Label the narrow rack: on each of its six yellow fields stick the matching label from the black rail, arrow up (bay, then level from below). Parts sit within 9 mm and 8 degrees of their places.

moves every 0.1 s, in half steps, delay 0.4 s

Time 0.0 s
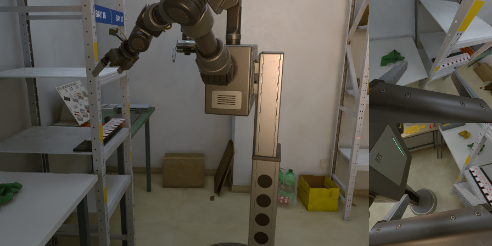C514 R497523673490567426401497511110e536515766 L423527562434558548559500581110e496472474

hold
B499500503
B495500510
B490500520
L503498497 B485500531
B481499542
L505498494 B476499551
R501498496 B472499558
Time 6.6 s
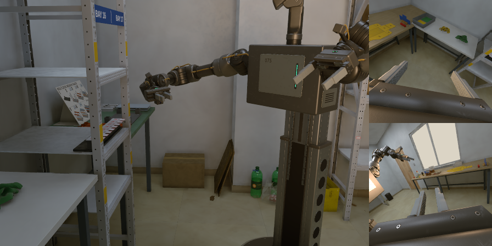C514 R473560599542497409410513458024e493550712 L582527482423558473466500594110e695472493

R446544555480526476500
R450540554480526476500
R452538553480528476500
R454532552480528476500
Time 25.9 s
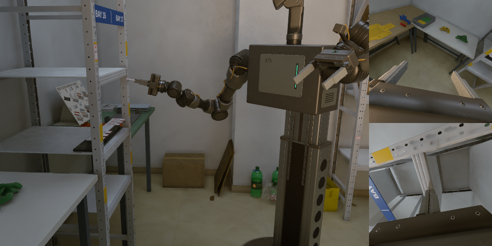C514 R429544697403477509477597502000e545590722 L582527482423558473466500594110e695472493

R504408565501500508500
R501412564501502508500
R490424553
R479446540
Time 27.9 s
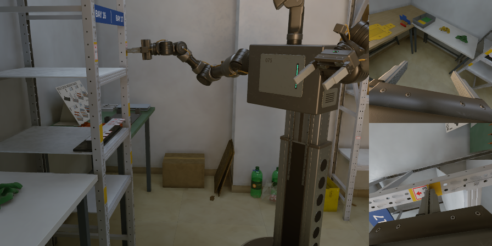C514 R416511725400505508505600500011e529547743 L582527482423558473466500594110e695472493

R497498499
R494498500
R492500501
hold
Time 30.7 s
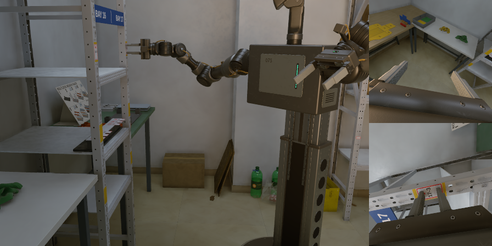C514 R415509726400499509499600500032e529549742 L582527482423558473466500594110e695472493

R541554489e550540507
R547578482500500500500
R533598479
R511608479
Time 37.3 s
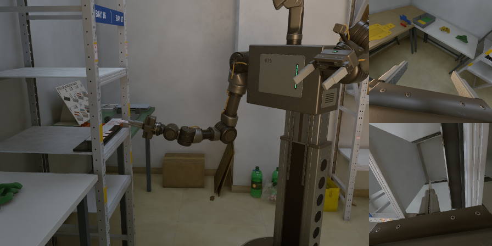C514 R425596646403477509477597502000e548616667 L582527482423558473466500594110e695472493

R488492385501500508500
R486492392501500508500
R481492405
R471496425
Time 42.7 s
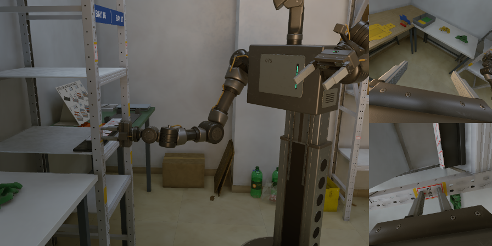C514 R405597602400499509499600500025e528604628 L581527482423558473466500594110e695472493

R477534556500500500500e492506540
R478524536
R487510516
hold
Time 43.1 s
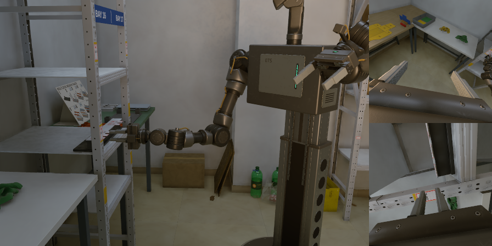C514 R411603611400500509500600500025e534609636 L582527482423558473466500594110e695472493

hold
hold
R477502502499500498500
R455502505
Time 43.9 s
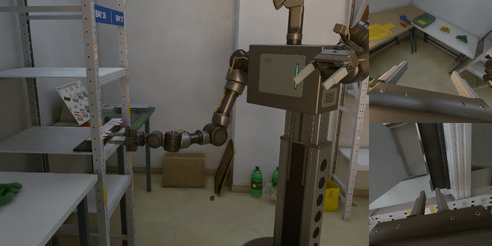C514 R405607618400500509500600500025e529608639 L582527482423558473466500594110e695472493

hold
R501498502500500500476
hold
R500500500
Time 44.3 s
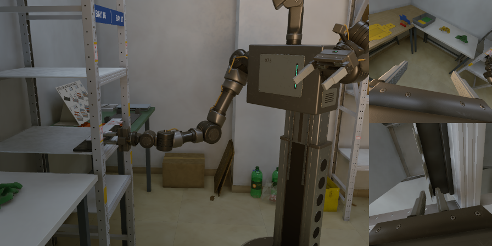C514 R399607618400500509500600500025e525606638 L582527482423558473466500594110e695472493

hold
R500496500
R500490500
R502482499
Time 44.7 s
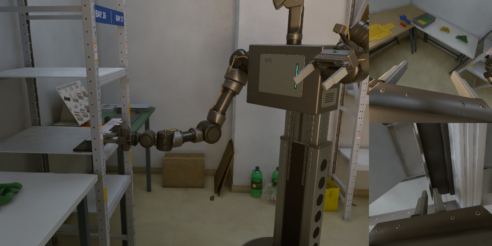C514 R399607619400500509500600500001e525606639 L582527482423558473466500594110e695472493

R510476498
R519474499
R515482499
R506492500
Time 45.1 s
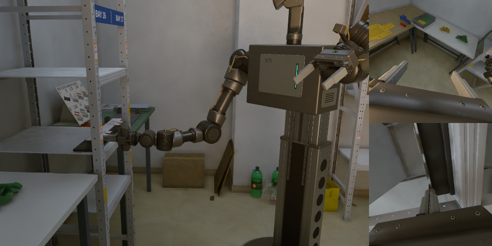C514 R399606619400500509500600500000e525606639 L582527482423558473466500594110e695472493

hold
hold
hold
hold
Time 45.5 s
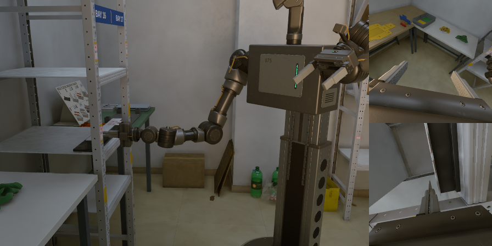C514 R401601618400500509500600500000e527607639 L582527482423558473466500594110e695472493

R517498506501500502500
R537496514500500506500
R566496528501500508500
R587492542501500513500
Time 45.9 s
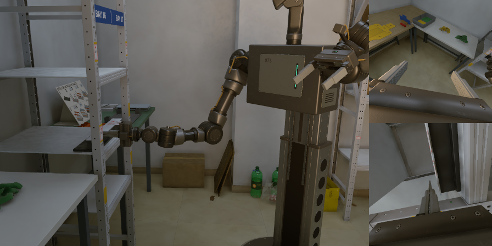C514 R401601618400500509500600500000e527607639 L582527482423558473466500594110e695472493

R590492562501500515500
R577490578501500515500
R551490598501500513500
R524490608500500511500e536508587
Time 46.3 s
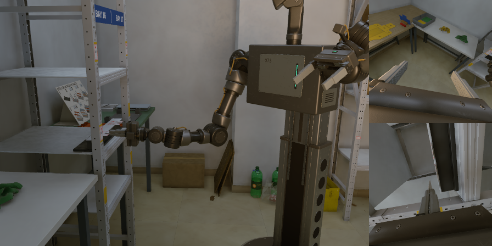C514 R413601623400495509495600500000e538612646 L582527482423558473466500594110e695472493

R512492615502500510500
R508492617502500510500
R508492615501500508500
R508490617501502508500
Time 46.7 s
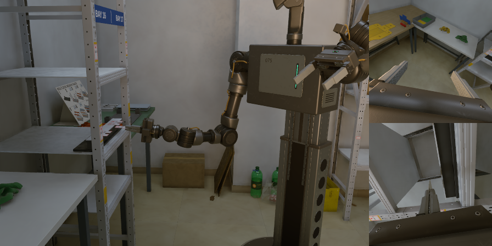C514 R425599642401486508486599501000e549616663 L582527482423558473466500594110e695472493

R508492615501502508500
R508492615501500508500
R508492615499500509500
R508492615501500508500
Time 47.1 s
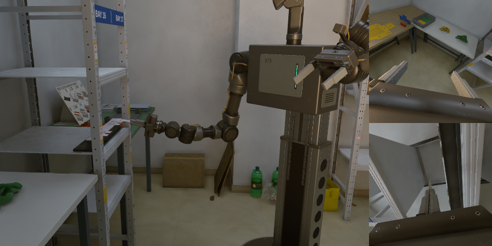C514 R427596669403479509480598502000e553614682 L582527482423558473466500594110e695472493

R508492617501500508500
R508492615501500508500
R508492615501502508500
R507492613501502508500
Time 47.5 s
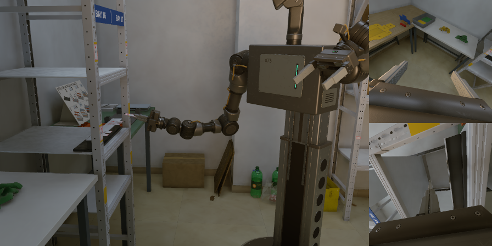C514 R428595690404474508474597502000e557609697 L582527482423558473466500594110e695472493

R498492601500500506500
R485496579
R472504549500500494500
R465516520499502485500
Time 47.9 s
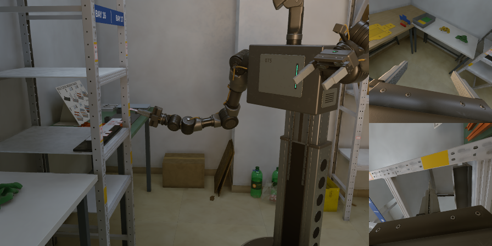C514 R430593716406468508468595503000e558603709 L582527482423558473466500594110e695472493

R463522504497502475500
R464522501496500467500
R467516502496500463500
R471514503496500463500
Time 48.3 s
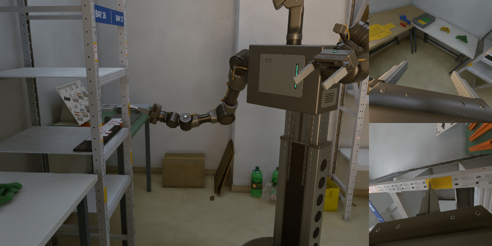C514 R425594725404472508472596503000e554599714 L582527482423558473466500594110e695472493

R479508502499500470500
R485504501500500478500
R489502500
R492502501499500496510
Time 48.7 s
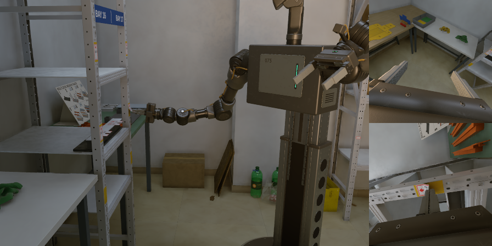C514 R418598725400498509498600500000e550594720 L582527482423558473466500594110e695472493

R494502500499500498507
hold
hold
R494500500
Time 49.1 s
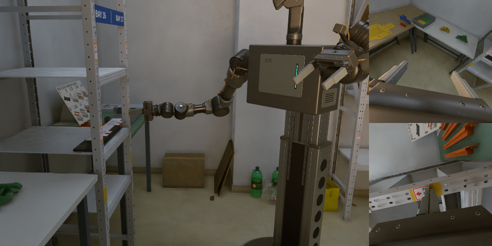C514 R416599725401505509505600500000e548590723 L582527482423558473466500594110e695472493

R490498502
R485498501
hold
R485498501
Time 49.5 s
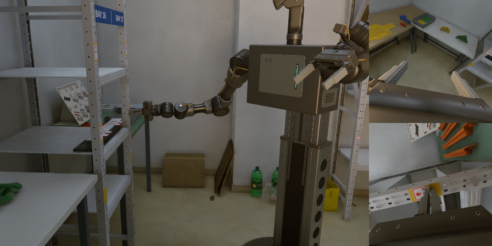C514 R416599726401506509506600500005e548590723 L582527482423558473466500594110e695472493

hold
hold
R494506500500500500506
R494508500500500500513
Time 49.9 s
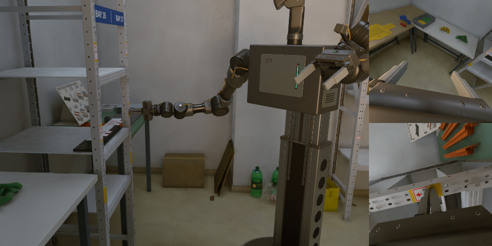C514 R415598726401506509506600500005e547590723 L582527482423558473466500594110e695472493

R494512500
R494506500500500500510
R494506500
R494504500498500501508
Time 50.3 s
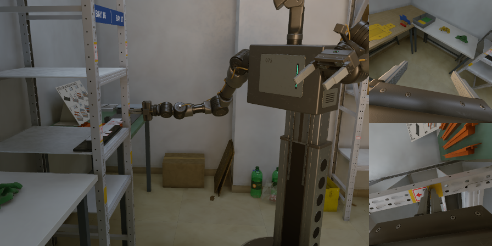C514 R415600726401506509506600500014e547591723 L582527482423558473466500594110e695472493

R494506500
R492502501
hold
R494502500
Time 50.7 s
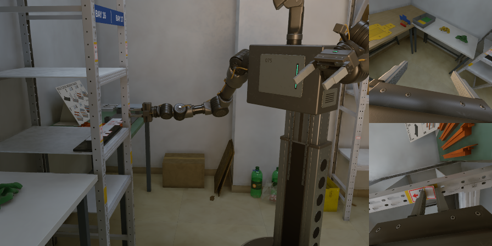C514 R415602726401506509506600500031e547591722 L582527482423558473466500594110e695472493

R497500499
R502494499
R502478499501500502500
R500462500502500506500
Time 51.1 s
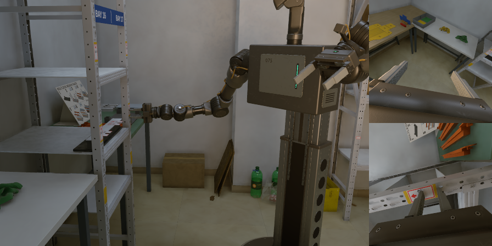C514 R415602726401505509505600499032e547591722 L582527482423558473466500594110e695472493

R496468500502500506500
R491486499500500504500
R489496500500500506500
R492496501501500508500
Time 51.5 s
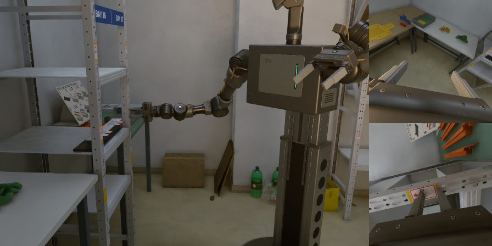C514 R415598726400504509504600500032e547591723 L582527482423558473466500594110e695472493

R492496501
hold
hold
R505498492499500503492
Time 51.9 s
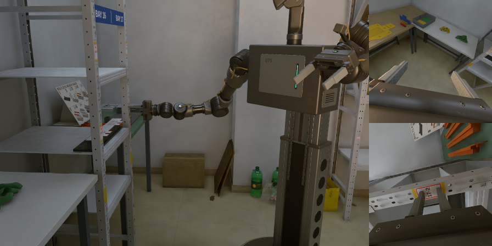C514 R415596726400499509499600500032e547591722 L582527482423558473466500594110e695472493

R521500477
R538508447500500500500
R543508422
R525508403
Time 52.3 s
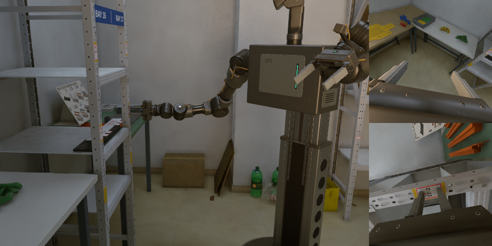C514 R415596725400499509499600500032e547592722 L582527482423558473466500594110e695472493

R503510392
R489512388
R488514389
R488514389
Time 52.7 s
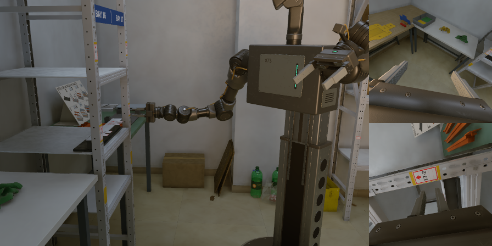C514 R422598711400499509499600500024e553598716 L582527482423558473466500594110e695472493

R487510389
R489512388
R487512389
R487514389499498498500
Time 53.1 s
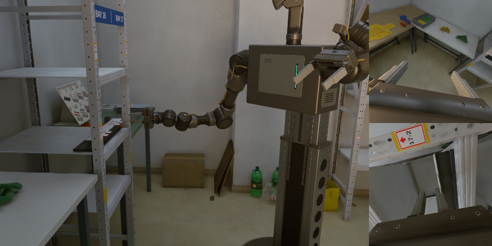C514 R419600688400499509499600500024e548606702 L581527482423558473466500594110e695472493

R486512390
R486512392
R484512391
R476512393
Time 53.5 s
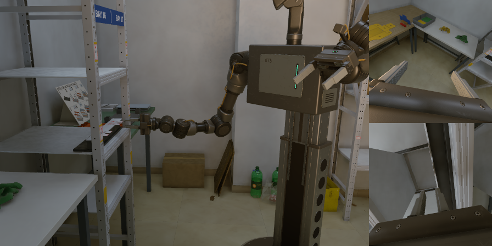C514 R417603665400499509499600500024e543612684 L582527482423558473466500594110e695472493

R471510402
R473508425
R481508450
R489504476
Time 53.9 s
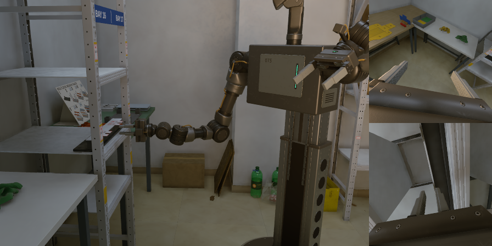C514 R412606640400500508500600500024e537613665 L582527482423558473466500594110e695472493

hold
hold
hold
R478500504
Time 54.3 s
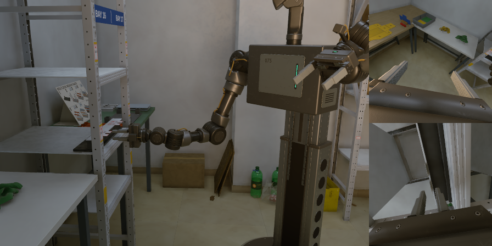C514 R409607630400500508500600500024e533612655 L582527482423558473466500594110e695472493

R457500506
R451498506
R465500505
R484500502
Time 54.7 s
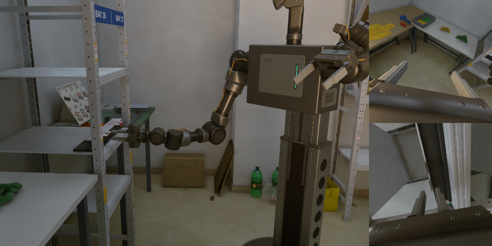C514 R406607631400500508500600500024e531611655 L582527482423558473466500594110e695472493

hold
hold
R500500500500500500476
hold
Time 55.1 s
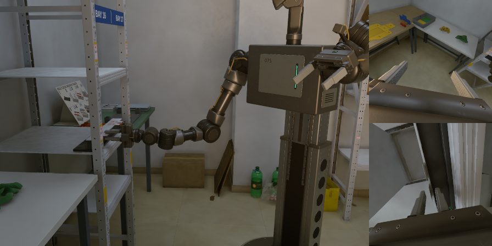C514 R400607632400500508500600500024e525608653 L581527482423558473466500594110e695472493

hold
hold
R500496500
R500490500
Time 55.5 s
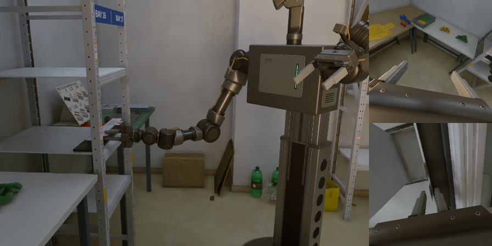C514 R400607631400500508500600500001e525608653 L582527482423558473466500594110e695472493

R502482499
R511474500e509504496
R523472500
R542480497501500502500
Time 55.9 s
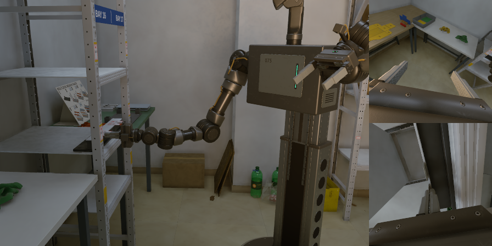C514 R400606631400500508500600500000e525608653 L582527482423558473466500594110e695472493

R558490495502500506500
R577496494501502508500
R589494492500500511500
R587494492500500511500
